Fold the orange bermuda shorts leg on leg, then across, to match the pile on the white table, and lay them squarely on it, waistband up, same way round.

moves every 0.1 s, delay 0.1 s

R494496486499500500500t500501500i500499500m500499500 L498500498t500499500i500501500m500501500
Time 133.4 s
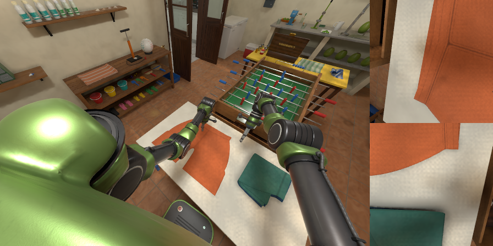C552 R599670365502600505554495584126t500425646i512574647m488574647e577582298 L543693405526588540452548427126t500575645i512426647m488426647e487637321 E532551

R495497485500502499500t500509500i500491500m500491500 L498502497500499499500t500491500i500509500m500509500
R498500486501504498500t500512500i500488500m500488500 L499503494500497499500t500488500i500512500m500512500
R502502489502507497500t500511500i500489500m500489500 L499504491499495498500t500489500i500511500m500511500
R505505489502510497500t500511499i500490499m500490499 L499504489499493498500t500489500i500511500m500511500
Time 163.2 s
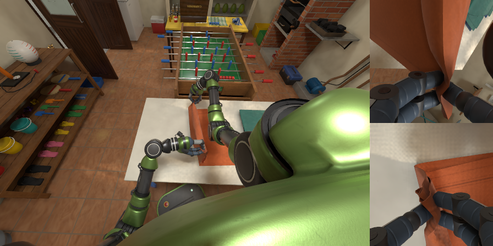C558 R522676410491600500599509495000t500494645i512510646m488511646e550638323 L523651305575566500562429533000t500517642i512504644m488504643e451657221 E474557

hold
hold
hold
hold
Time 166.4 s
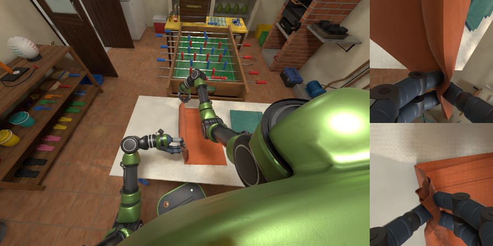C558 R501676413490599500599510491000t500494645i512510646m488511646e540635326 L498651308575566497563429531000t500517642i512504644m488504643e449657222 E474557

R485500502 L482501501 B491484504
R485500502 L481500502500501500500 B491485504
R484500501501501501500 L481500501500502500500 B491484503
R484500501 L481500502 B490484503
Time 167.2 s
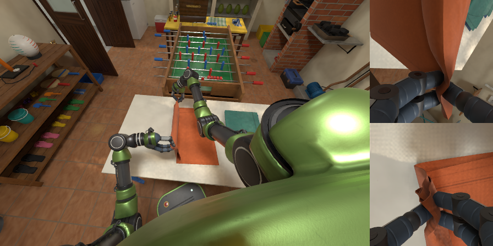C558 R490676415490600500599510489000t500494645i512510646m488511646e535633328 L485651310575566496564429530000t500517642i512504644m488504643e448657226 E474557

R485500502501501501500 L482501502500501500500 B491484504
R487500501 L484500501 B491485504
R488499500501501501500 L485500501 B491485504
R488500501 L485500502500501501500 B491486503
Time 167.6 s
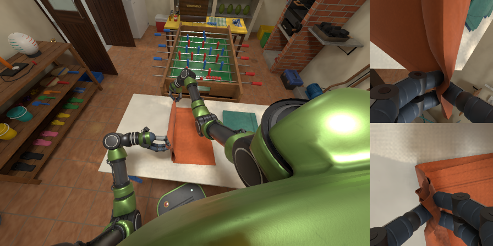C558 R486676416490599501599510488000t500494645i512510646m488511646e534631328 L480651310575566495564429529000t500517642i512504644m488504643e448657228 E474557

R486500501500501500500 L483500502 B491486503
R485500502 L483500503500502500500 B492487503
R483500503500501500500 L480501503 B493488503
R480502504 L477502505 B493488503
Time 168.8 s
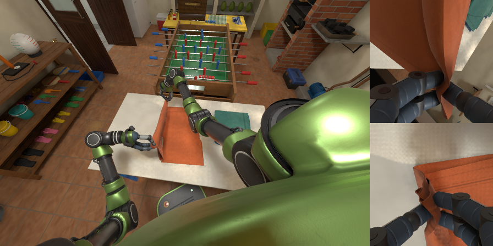C558 R466676415490599501598510486000t500494645i512510646m488511646e518626328 L458651310575566493565429528000t500517642i512504644m488504643e435656231 E474557

R490499498 L487501500 B497495500
R493499498 L491500499 B498496500
R494499498 L493500499 B498495501
R495500498 L494500500 B497495501
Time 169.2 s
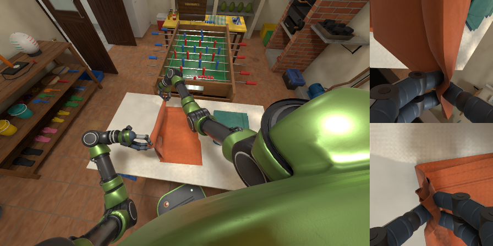C558 R464676416490600501598510485000t500494645i512510646m488511646e518625329 L455651311575566492565429527000t500517642i512504644m488504643e436655233 E474557

L495500500 B497496501
R497499498 L495501499 B498497501
R497499498500501500500 L495501498 B499497501
R497499498
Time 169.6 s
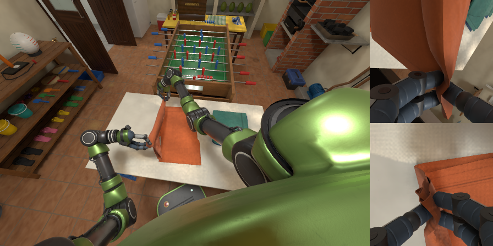C558 R463676416490599501598510485000t500494645i512510646m488511646e517624329 L453651311574566492566430527000t500517642i512504644m488504643e435655235 E474557

L497501499
hold
hold
hold
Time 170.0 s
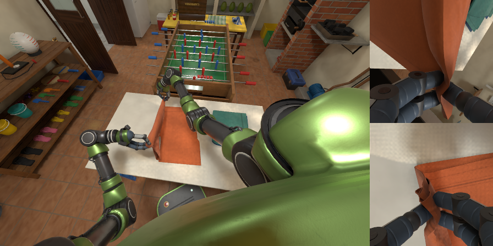C558 R462676416490599501598510484000t500494645i512510646m488511646e517624329 L453651311575566492566430527000t500517642i512504644m488504643e435655234 E474557

hold
hold
R500499497
hold
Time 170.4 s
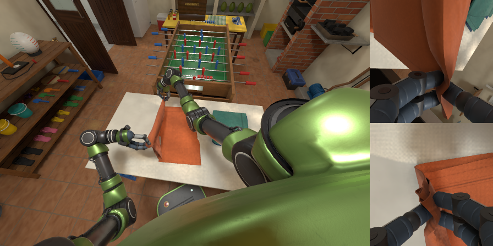C558 R462676416490599501598510484000t500494645i512510646m488511646e517624329 L453651311574566492566430527000t500517642i512504644m488504643e435655235 E474557

hold
hold
hold
hold
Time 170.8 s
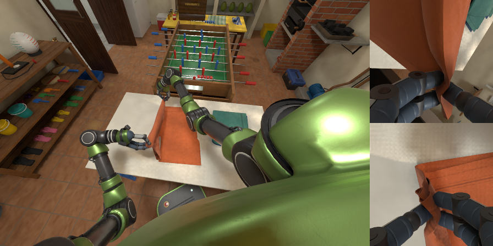C558 R462676416490599501598510484000t500494645i512510646m488511646e517624329 L453651311574566492566430527000t500517642i512504644m488504643e435655235 E474557

hold
hold
hold
hold
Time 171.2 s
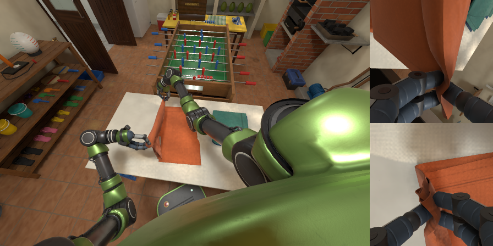C558 R462676416490599501598510484000t500494645i512510646m488511646e517624329 L453651311574566492566430527000t500517642i512504644m488504643e435655235 E474557

hold
hold
R500500497 L499502498500500501500
L498505498501500502500
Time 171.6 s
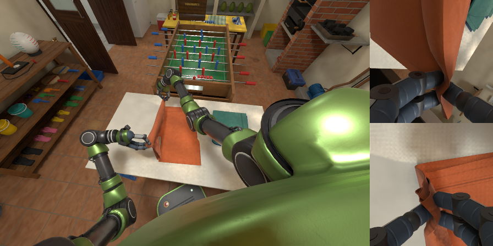C558 R462676416490599501598510484000t500494645i512510646m488511646e517624329 L453651311574566492566430527000t500517642i512504644m488504643e435655235 E474557

R501501497 L498507498501501502500
R501501497500500501500 L498508498501501502500
R502502497 L498508498501501503500
R502502497 L498508499501501503500
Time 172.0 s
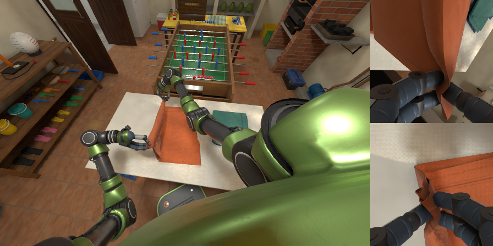C558 R463676416490599501598510484000t500494645i512510646m488511646e517624329 L452653311573568492567431526000t500517642i512504644m488504643e435655234 E474557

R502503497501500501500 L498509498502501504500
R503503496 L499509498502501504500
R503503496501500501500 L500509498502501505500
R504503496500500502500 L502509498502501505500
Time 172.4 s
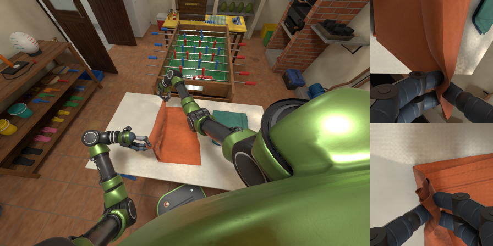C558 R463677416489599501598511484000t500494645i512510646m488511646e518625329 L452656311570571492571434524000t500517642i512504644m488504643e435655234 E474557

R506503497 L506509498502501506500
R507504497500500502500 L510509497502502506500
R509504497501500502500 L516508497502502507500
R510504496501500503500 L519509497503502508500
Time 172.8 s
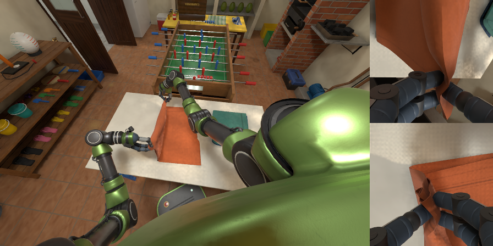C558 R465679416487599501598513484000t500494645i512510646m488511646e519626328 L454659311565576493575438522000t500517642i512504644m488504643e436655233 E474557

R511505496 L522509496503502508500
R512506496500500503500 L522511496503502508500
R511506497500500503500 L522512496503502509500
R511507497500500504500 L522514497503502509500
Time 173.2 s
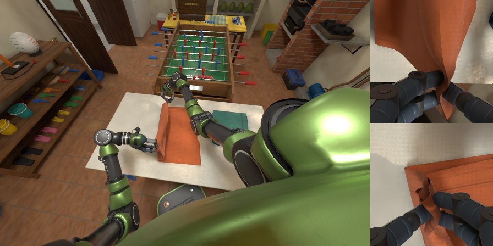C558 R469681415484599502597516484000t500494645i512510646m488511646e522629327 L461662311557582494581445518000t500517642i512504644m488504643e439656231 E474557

R512508496501500504500 L522515496502503509500m500518489
R513508496501500504500 L522516496503503509500
R513508496501499504500 L523518496503503510500
R513509496501499504500 L523519496503503511500i500518488
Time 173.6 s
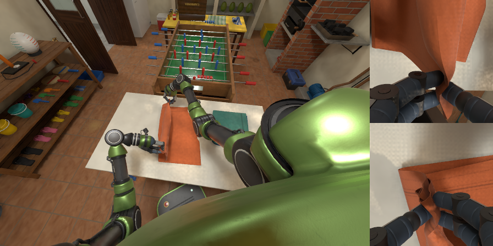C558 R473683415479598502597521485000t500494645i512510646m488511646e525631325 L468667310548588495587453514000t500517642i512504644m488504643e441656228 E474557

R513510496501499505500 L523520496503503511500
R513510496501500505500 L523520497503503511500
R513509497501500505500 L524520496503504510500
R513509496500500505500 L524520496502504511500
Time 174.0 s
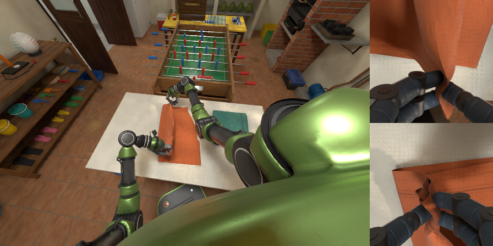C558 R477687415474597503595526486000t500494645i512510645m488511646e528633323 L475673309536593496593464509000t500517642i512504644m488504643e443657226 E474557

R513509496500499505500 L523521496502504511500
R513509496501499505500 L523521496502503511500
R513509497501499505500 L522521496502503511500
R512510496501499505500 L523520496502503511500
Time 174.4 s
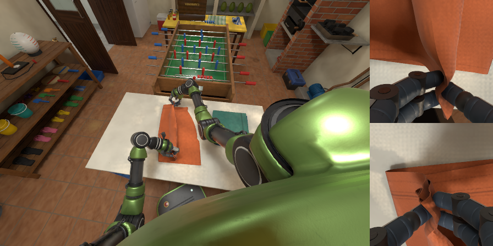C558 R481690414469595503594531487000t500494645i512510645m488511646e531635322 L483680308524597497597476505000t500517642i512504644m488504643e444657224 E474557

R512509497501499505500 L522519496502504511500
R512509496501499505500 L522519496502504511500
R512509497501499504500 L522519496502503511500
R512509496501499504500 L522519496502503511500
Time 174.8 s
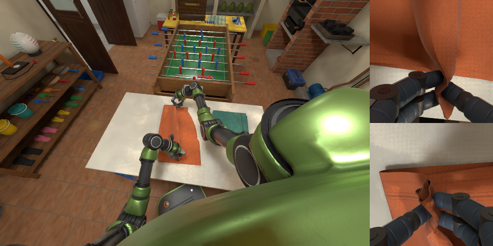C558 R485693414463593504592537488000t500494645i512510645m488511646e534636322 L490687308511599498599489500000t500517642i512504644m488504643e446657225 E474557

R512509497501500504500 L522518496502503511500
R511508496501500504500 L521517496502503510500
R510509497501500504500 L520517496501503510500
R510508497 L520516496501503509500
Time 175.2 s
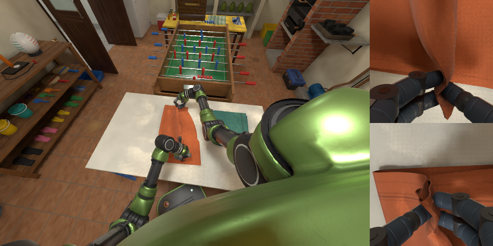C558 R488696414459591504591541489000t500494645i512510645m488511646e536637321 L496692307499600500600501497000t500517642i512504644m488504643e448657226 E474557

R509507497500500503500 L518515497501503509500
R508506497500500503500 L517514496501502508500
R508506497501500503500 L515513496501502507500
R507505496501499503500 L514511496500502506500
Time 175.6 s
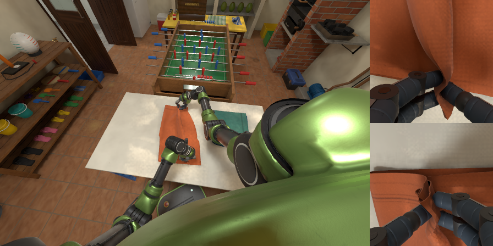C558 R491699413456590504589544489000t500494645i512510645m488511646e538636322 L502697306488599501599512494000t500517642i512504644m488504643e450656228 E474557

R507504496 L513510497500502505500
R506504496 L511510497500502505500
R505504497501500502500 L510509497500501504500
R505503497 L509508497500501504500
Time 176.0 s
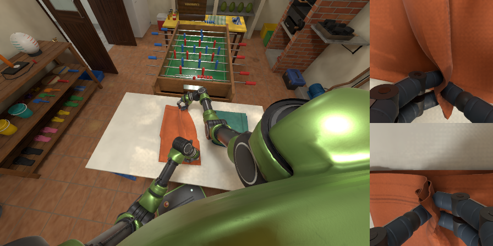C558 R493701413454589505588546490000t500494645i512510645m488511646e539636322 L506700306482598501598518492000t500517642i512504644m488504643e453656231 E474557

R504502497 L509507497500501503500
R504502497500500501500 L508507497500501503500
L505505497
hold
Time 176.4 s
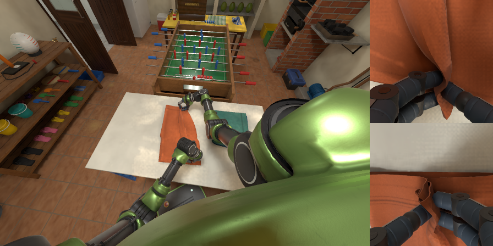C558 R495702413452588505587548490000t500494645i512510645m488511646e540636322 L509703306478598502597522491000t500517642i512504644m488504643e455655232 E474557

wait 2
Rt500529480i500478489m500476488 Li500518489m500517490
Rt500518488i500487494m500485493 Lt500485494i500507494m500506495
R500497496501500499500t500495498i500506500m500504499 L500501498500501499500t500501501i500484501m500483502
Rt500477500i500519501m500518500 Lt500512503i500470502m500470503
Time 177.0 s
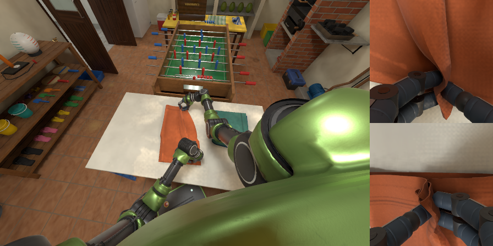C558 R495703413452588505587548490000t500493645i512509645m488510646e541635323 L509703306478597502597522491000t500517642i512503644m488503643e455655232 E474557

Rt500475501i500521501m500521501 Lt500516504i500472503m500471503
R499498496500500499500t500477501i500517501m500518501 Lt500514503i500476502m500477502
R500498496500500498500t500491500i500507500m500507500 L500500499500500499500t500506501i500489500m500489500
Rt500499500 Li500495500
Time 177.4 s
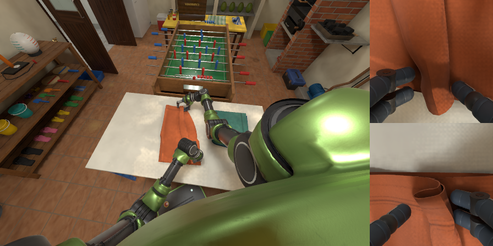C558 R495702413453588505588547491045t500468645i512529646m488530647e540636323 L509703305478598502597522491041t500531645i512472647m488472647e455655232 E474557

R501498496500500498500 Lm500499500
R501498495500500498500 L501501499500501499500
R501498496499500497500 L501501499500501498500
R501498496499500496500 L502501499500500497500
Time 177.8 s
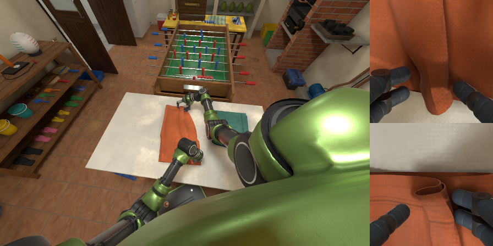C558 R496702413455589505589545490044t500469645i512530646m488530646e540636322 L510703305479598501597521490045t500532645i512470646m488470647e455655232 E474557

R503499496499500494500 L503501499500500496500
R505499496500500493500 L506501498500500495500
R507500495500500492500 L508501498500500495500
R509500495500500492500 L510502498500500495500
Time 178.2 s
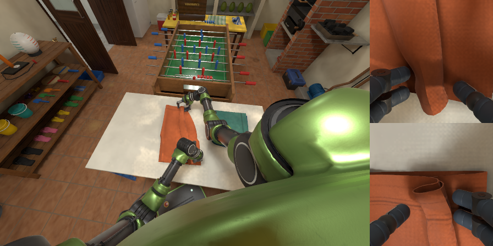C558 R497702413461592504591539490044t500469645i512530646m488530646e540637322 L511703306484599501598516490045t500532645i512470646m488470647e455655232 E474557

R510501495499500491500 L512502498500500495500
R512502495499500491500 L513502498500500494500
R512502495499500491500 L514502498499500494500
R513502494499500491500 L514502498499500494500
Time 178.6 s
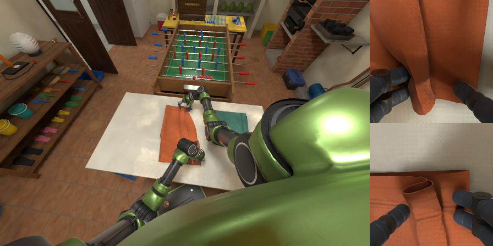C558 R501703412470595503595530490044t500469645i512530646m488530646e539637321 L515704305490599501599510490045t500532645i512470646m488470647e455655232 E474557

R512501495499500492500 L514502498499500494500
R512500495499500492500 L514501498500500494500
R511499495500500493500 L513501498500500495500
R511499495500500494500 L512500499500500495500
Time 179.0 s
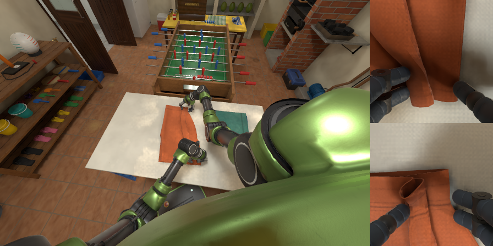C558 R505704411479598502597521489044t500469645i512530646m488530646e539638320 L520704305496600500599504490045t500532645i512470647m488470647e455655233 E474557

R510500495500500495500 L511500499500500495500
R510499496500500496500 L510500498500500495500
R510500496500500496500 L510501498500500495500
R510500496500500497500 L510501498500500496500
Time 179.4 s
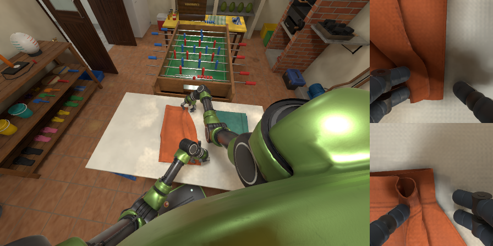C558 R508704410484599502598516489044t500469645i512530646m488530646e540639319 L524704305501600499599499490045t500532645i512470647m488470647e456655233 E474557

R509500496500500497500 L510501498500500496500
R509499496500500497500 L510500498500500496500
R508499496500500497500 L509500498500500496500
R508499496499500497500 L508500498499500496500i500501500
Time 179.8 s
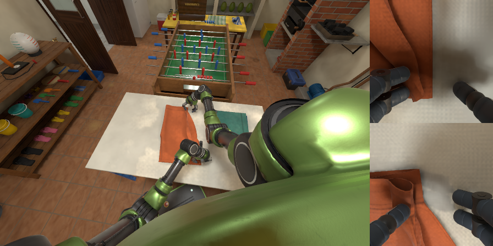C558 R512704410488599502599513489044t500469645i512530646m488530646e540639318 L527704305506600499599494490045t500532645i512469647m488470647e456655234 E474557

R507499496499500497500 L508500498499500496500
R507499496 L508500498
R506499496500500498500 L507500499500500497500
R505500496500500498500 L506500498
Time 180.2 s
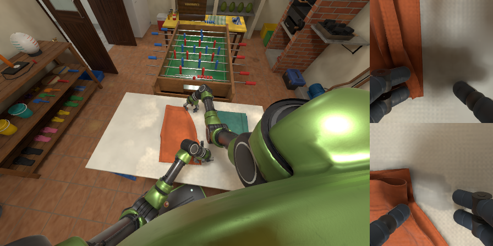C558 R514704409490600501599510489044t500469645i512530646m488530646e541640318 L530704305509600498599490490045t500532645i512470646m488470647e457655234 E474557

R503499497 L504500498500500498500
hold
hold
L499501499
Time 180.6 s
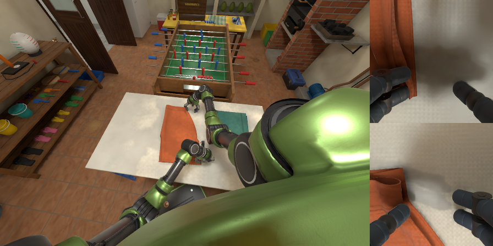C558 R516704409492600500599508489044t500469645i512530646m488530646e541640317 L532704305511599498599489490044t500532645i512471646m488470647e457655234 E474557

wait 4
R498499497 L498501498i500499500
L497501498
hold
hold
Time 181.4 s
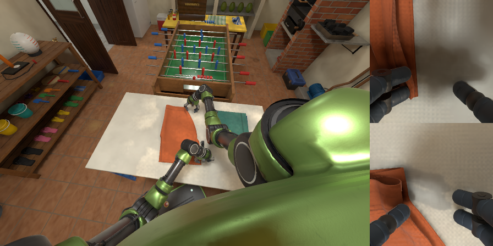C558 R515704409492600501599508489044t500469645i512530646m488530646e541640317 L531704305511599498599488490044t500532645i512471646m488470647e457655234 E474557

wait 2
R499497498 L499498498
R499492498e501482514 L499493498i500498501e506490510
R499484498e501474514 L499485498e506482510
R500475498e501467513 L500477498e506474510
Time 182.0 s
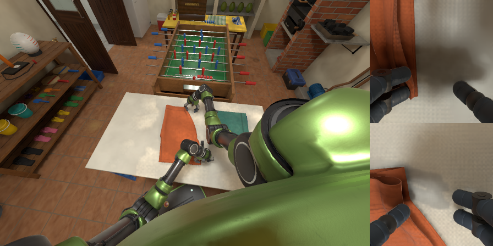C558 R515703409492600500599508489044t500469645i512530646m488530646e541640317 L531703305511599498599488490044t500532645i512470647m488470647e456655234 E474557

R500468497e501464513 L500470498i500501500e506471511
R500467497e501463513 L500468498e506470511
R499469498e501463513 L500470498e506469511
R499471498e501462514 L499472498e506470511
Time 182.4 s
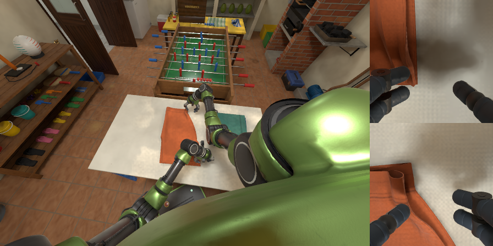C558 R515702409492600501599508489044t500469645i512530646m488530646e541640317 L531702305511599498599488490045t500532645i512469647m488470647e456655234 E474557

R499472498e501462514 L499473499e506470511
R499473498e501462514 L499474499e506470511
R500474497e501463514 L500475498e506470511
R500475497e501463514 L500476498e506470511
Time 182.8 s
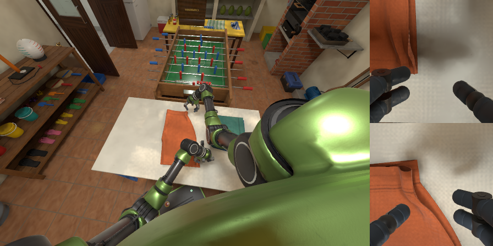C558 R515701409492600501599508489044t500469645i512530646m488530646e541640317 L531702305511599498599488490045t500532645i512470647m488470647e456655234 E474557

R500473497e501463514 L500475498e507470511
R499474498e501462515 L499475498e507470511
R499475498e501462515 L499476498e507470511
R499479498e501461516 L499480498e506470511
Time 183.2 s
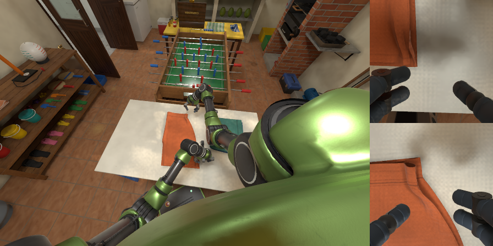C558 R515702408492600501599508489044t500469645i512530646m488530646e541640316 L531702304511599498599488490045t500532645i512470647m488470647e456655233 E474557

Re501469516 L500487498e507477511
hold
hold
hold
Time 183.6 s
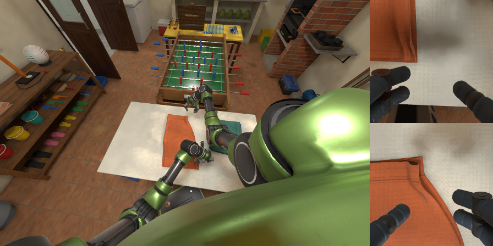C558 R515704408492600501599508489044t500469645i512530646m488530646e541640317 L531704304511599498599488490045t500532645i512470647m488470647e456655233 E474557

hold
B497495499
R499498497 B489484497
R501498497 B480470495
